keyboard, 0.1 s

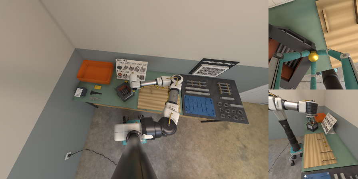R -9 1020 412, 0 100 0, 60 0 -80, 25, tips 0 -18 199, 17 8 200, -16 10 200. Base. Camera 1974, 0 92 39, 100 0 0

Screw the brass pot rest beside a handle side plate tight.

> e13 x15
